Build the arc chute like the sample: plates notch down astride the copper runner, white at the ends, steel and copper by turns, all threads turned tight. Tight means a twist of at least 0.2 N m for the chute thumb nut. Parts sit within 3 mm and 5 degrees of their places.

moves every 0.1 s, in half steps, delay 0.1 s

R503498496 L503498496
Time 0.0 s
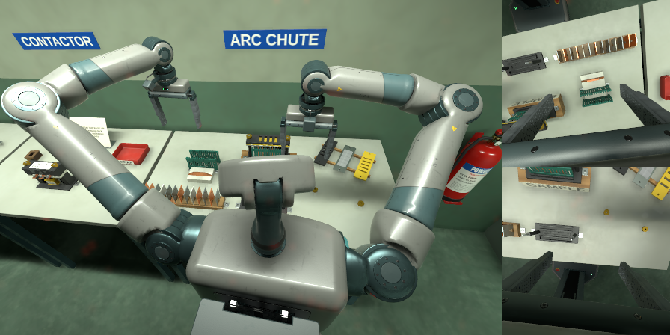C547 R536648392500600500598500481128e618596374 L427640430500600500402500519128e373577364

R503502496 L503500496
R503510496e500516502 L503510496e503512505
R502524498e500530502 L501524496e503526505
R502538498e500544502 L500538498e503542505
R500550498e500552502 L500548498e503550505
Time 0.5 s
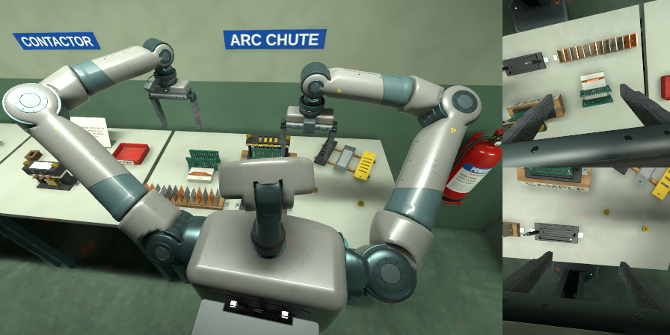C547 R537651392500600500598500481128e618600374 L427643430500600500402500519128e373580364

R501562496e501560504 L502560498e501556506
R501562496e501560504 L503560496e501554506
R503554496e502556502 L503552496e503550505
R502550498e502554502 L503548496e503550505
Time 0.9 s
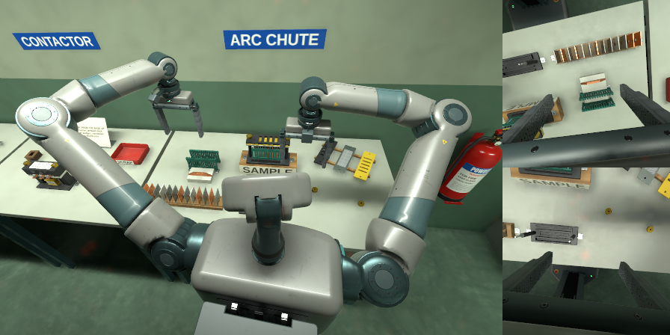C547 R536661392500600500598500481128e618610374 L427654430500600500402500519128e373590364

R503546496e500552500 L503546496e503550505
R502548498e500554502 L503546496e503550505
R500548498e500552502 L502548498e503550505
R500548498e500554502 L502548498e503550505
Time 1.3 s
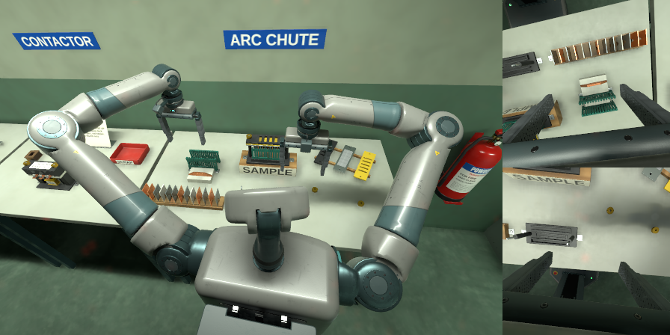C547 R537670392500600500598500481128e618619374 L427663430500600500402500519128e373599364

R501548496e500554502 L502548498e503550505
R503546496e500552500 L501546496e503550505
R503548496e500552500 L501546496e503550505
R502548498e500552500 L501546496e503550505
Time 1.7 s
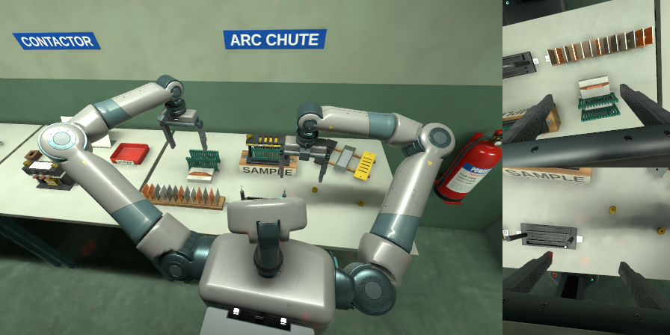C547 R536679392500600500598500481128e618628374 L427672430500600500402500519128e373608364

R502550498e500554502 L502548498e503550505
R502548498e500554502 L502548498e503550505
R503544496e500550500 L502542498e505548505
R501532496e498542498 L503530496e506542503
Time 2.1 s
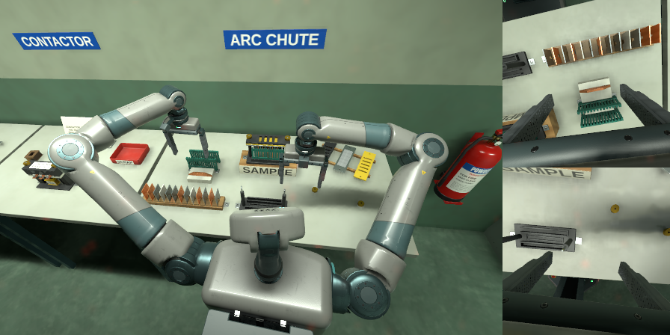C547 R537688392500600500598500481128e618637374 L427681430500600500402500519128e373617364

R501518496 L503516496
hold
hold
R502500498
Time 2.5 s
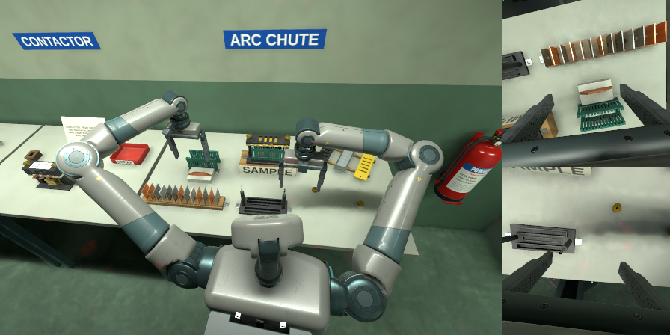C547 R536691392500600500598500481128e618640374 L428684430500600500402500519128e373620364

R502500498 B500495501
B501483503
B501467507
L511494495 B501454509
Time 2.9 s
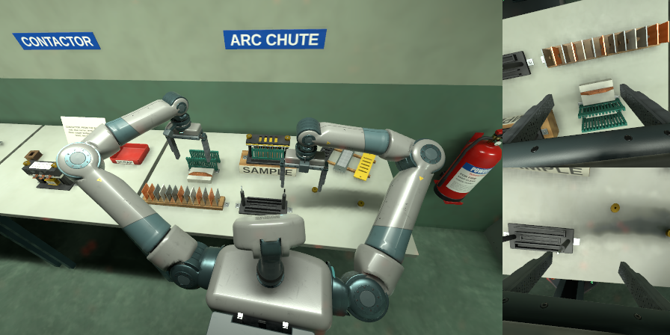C547 R541691392501600500598499482128e624640374 L431685428501600500402501518128e379620362

B502445511
B502441511
B502442512
B502447511
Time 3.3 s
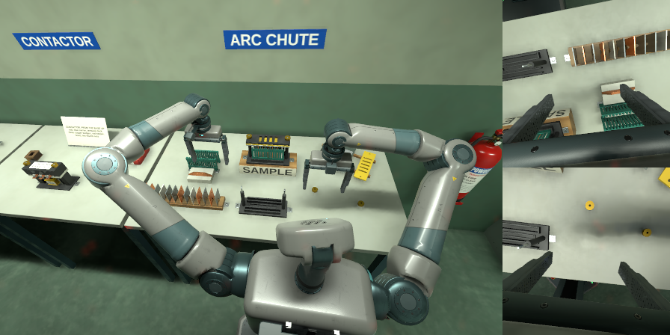C547 R564691389500600500599500485128e645640374 L453684422500600500401500515128e401620354

B502457509
B501470506
B501485503
hold
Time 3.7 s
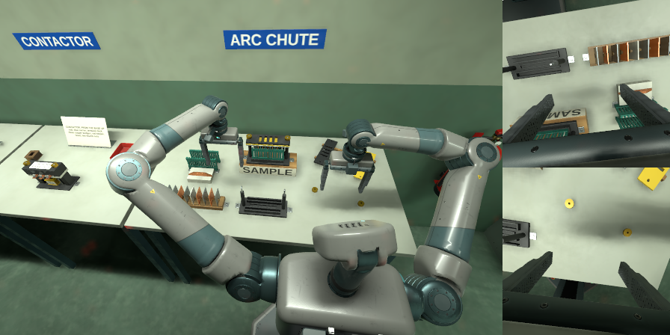C547 R576691388499600500599501487128e657640375 L465684419500600500401500513128e413620350

hold
hold
hold
hold
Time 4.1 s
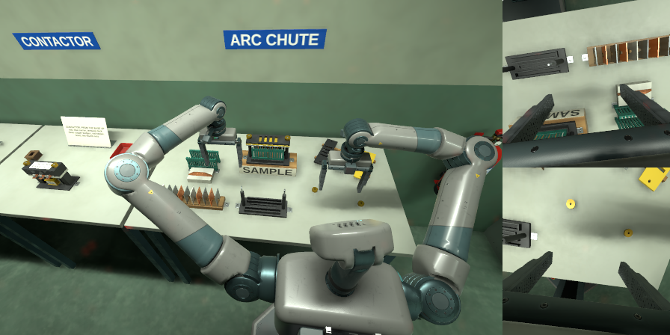C547 R574691388500600500599500487128e656640375 L462684419500600500401500513128e413620350

hold
hold
hold
hold
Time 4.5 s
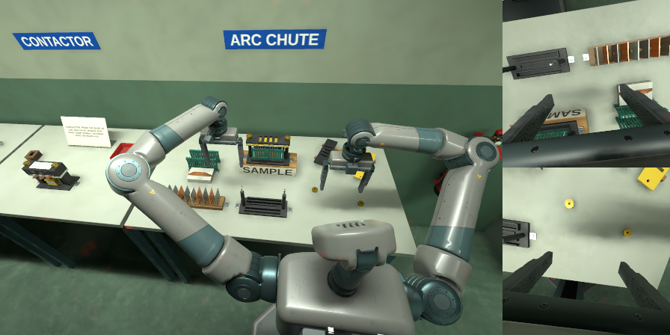C547 R574691388500600500599500487128e657640375 L463684419500600500401500513128e413620350

hold
hold
R502480498 L500486498500502500500
R506460499 L493480503500510500460
R523434505e509472479 L473488516500532500460
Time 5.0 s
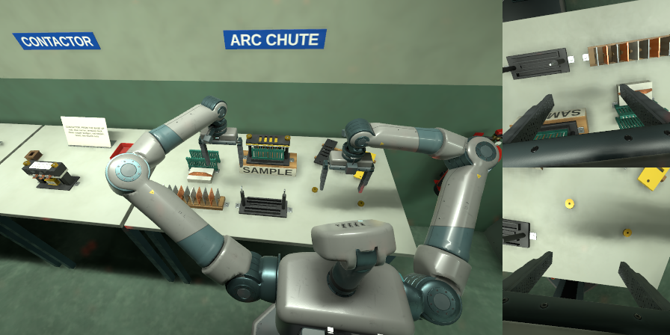C547 R574690388500600500599500487128e656639375 L463683419500600500401500513127e413620350

R546422515500504500500e525452455 L453508532500556500460
R575432527500514500500e544462446 L435524543500576500460
R596454536500526500500e558470436 L428530548502588500460
R613474540500530500500e566486437 L424530550502592500482
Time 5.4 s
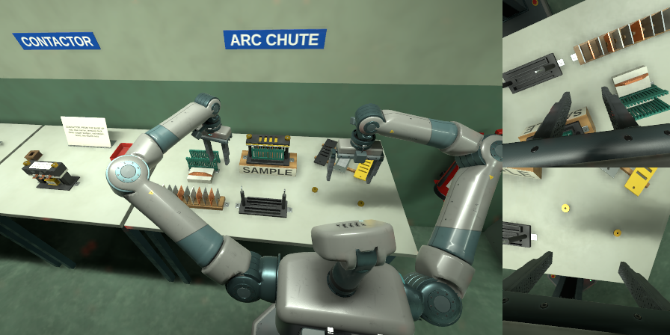C547 R583678392500600500598500482128e663632366 L454685425501600499412501547035e409627353

R623480544502530500500e565494439 L424530550502592500500
R627482544502528500500e559492440 L424530550502592502500
R627482546502528498500e552498447 L424532550502592502500
R625482546500528498500e542494449 L429532546502592502500
